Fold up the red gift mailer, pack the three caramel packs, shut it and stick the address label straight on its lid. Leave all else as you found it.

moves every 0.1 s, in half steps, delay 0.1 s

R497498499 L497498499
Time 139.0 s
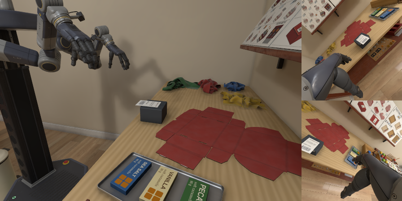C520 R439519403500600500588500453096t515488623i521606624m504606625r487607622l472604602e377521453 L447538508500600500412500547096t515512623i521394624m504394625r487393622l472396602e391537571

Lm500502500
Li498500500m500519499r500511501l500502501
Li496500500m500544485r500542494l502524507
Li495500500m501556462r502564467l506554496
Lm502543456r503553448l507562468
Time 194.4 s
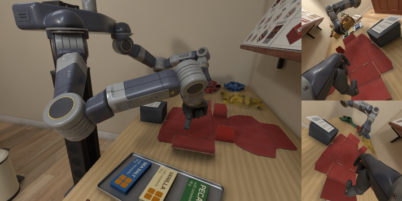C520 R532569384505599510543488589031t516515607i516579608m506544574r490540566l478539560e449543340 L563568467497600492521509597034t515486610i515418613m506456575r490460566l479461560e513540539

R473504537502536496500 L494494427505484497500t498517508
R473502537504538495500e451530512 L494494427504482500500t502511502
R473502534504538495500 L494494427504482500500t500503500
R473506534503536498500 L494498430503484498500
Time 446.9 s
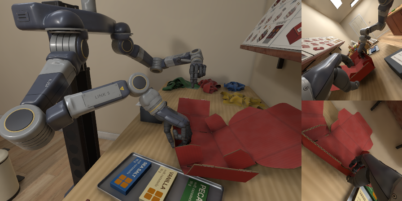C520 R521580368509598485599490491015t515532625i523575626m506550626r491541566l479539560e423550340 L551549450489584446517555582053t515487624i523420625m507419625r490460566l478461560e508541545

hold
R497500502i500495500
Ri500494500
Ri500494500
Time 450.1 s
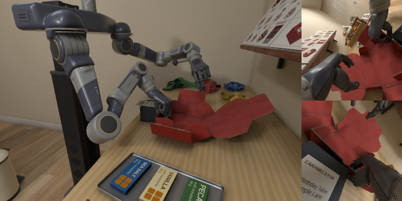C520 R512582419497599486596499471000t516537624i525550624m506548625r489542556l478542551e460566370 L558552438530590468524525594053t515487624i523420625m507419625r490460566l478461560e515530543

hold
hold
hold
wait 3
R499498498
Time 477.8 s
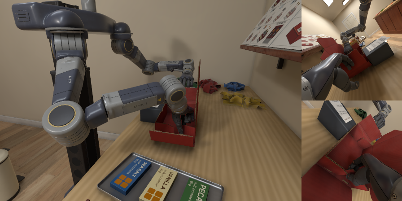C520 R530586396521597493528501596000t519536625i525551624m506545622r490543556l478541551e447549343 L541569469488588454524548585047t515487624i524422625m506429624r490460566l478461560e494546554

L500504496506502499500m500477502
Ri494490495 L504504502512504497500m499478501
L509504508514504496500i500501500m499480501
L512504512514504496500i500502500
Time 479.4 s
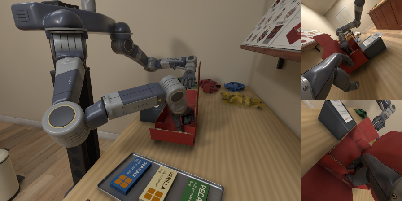C520 R530586396521598493528501596000t519536625i526550624m505543621r490543556l478542551e447549343 L545570475489593466528536589054t515487624i524419625m506419626r490460566l478461560e498541555

hold
R498508504
R500504500502498503500
R501500497504498507500
R500496496503498510500
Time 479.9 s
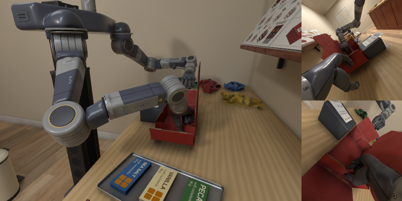C520 R530586396520598493528501596000t520536625i526551624m505544621r490543556l478542551e447548342 L545570475489593466528536589054t515487624i524419625m507419626r490460566l478461560e498541555

R497496490502498508500
R491498484502500503500
R488500479t500535482m499490493
R490502478
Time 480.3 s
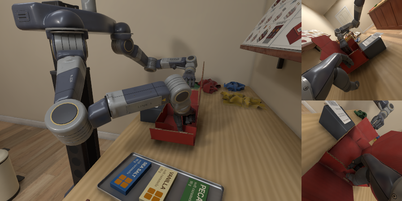C520 R530585394515599495527501596000t520538625i526551624m505546622r490543556l478542551e448547342 L545570476489593466528536589054t515487624i524419625m507419626r490460566l478461560e497541555

R494502485m499486491
hold
hold
hold
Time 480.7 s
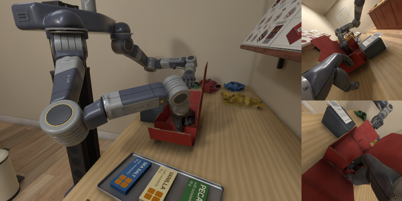C520 R529585391515599495527500596000t519538624i527551624m506548622r490543556l478542551e446547341 L545570476489593466528536589054t515487624i524419625m507419626r490460566l478461560e497541555

L494498490e501496502
L488498479500498500500e503498501
L485498470e502502496
L486498464
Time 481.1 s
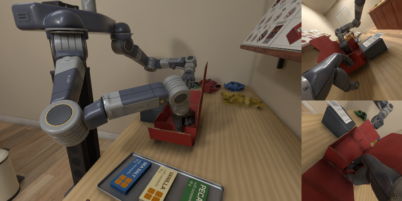C520 R529585391515599495527500596000t519538624i527551624m506548622r490543556l478542551e446547341 L544570473489593466528536589054t515487624i524419625m507419626r490460566l478461560e498541555

L486498464494500501500
Rm499485490 L488500468486500504500
L492500479
hold
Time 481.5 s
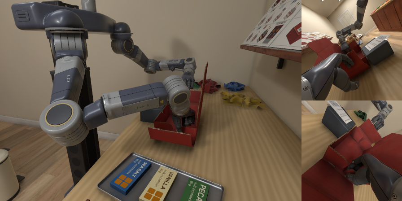C520 R529585391515599495527500596000t519538624i527551624m505548622r490543556l478542551e446547341 L541570465488591460527542587053t515487624i524419625m507420625r490460566l478461560e498544553

hold
Lm499499499
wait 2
L497498499
R497502499 L496498498
Rt501534483m499484490 Lm501499501
hold
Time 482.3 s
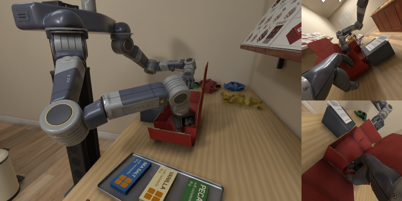C520 R529585391515599495527501596000t519538624i527551624m505547622r490543556l478542551e446547341 L541570465488591460527542587053t515487624i524419625m506420624r490460566l478461560e498544552

Lm501499501
hold
R497504499499500498500 L500498496498504501500
R495508499499500494500 L500498488497510502500
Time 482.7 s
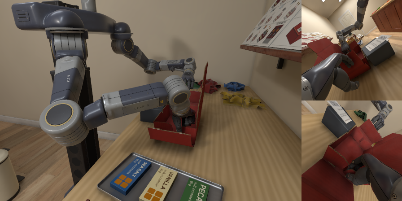C520 R529585391515599495527501596000t519538625i526551624m506547622r490543556l478542551e446547341 L541570465487591460527542587054t515487624i524419625m506419625r490460566l478461560e498544552

R495510499499500494500 L499498482496510500500
R495512499497500495500 L495498475494504501500
R495510499497500495500 L489502465489500504500e504514486
L483508452481500507500e499528478
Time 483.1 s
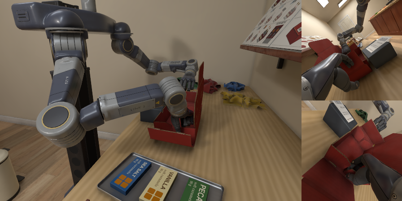C520 R528586391520598493527501596000t519538625i526551624m506547622r490543556l478542551e444549342 L541569460484588456531547583053t515487624i524420625m507419625r490460566l478461560e500545549

L482510446479500508500e495536471
L483510447483500507500e496532472
L484508456490500503500e501520478
L486504464
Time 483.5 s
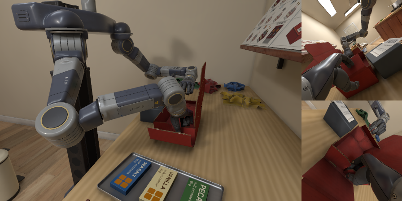C520 R528586391521598493527501596000t519538625i526551624m506547622r490543556l478542551e443549342 L537571449479580444528559575053t515487624i524419625m507421625r490460566l478461560e500552544

Rt502534483i493486493m498484489 L490502476502500499500
hold
L498500497502500499500
hold
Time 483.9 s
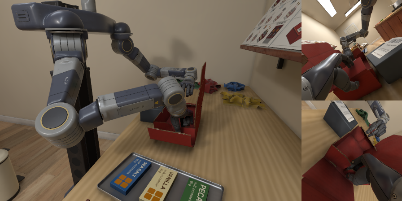C520 R528586391521598493527501596000t520537625i527550624m506547622r490543556l478542551e443549342 L536571444480581444528559575053t515487624i524419625m507420625r490460566l478461560e500553542

Lm499498500
L498502497502500499500
L498500492504502500500
L497500490506502499500m500499501
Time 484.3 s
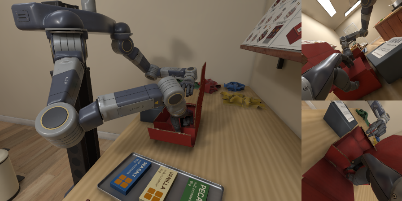C520 R528586391521598493527501596000t520537625i527550624m506547622r490543556l478542551e443549342 L536572444480581445529558576054t515487624i524419625m506419625r490460566l478461560e501553542

L496500493505498497500
L490500494505496497500
L486500496504496500500
L485500497503494501500t500498500
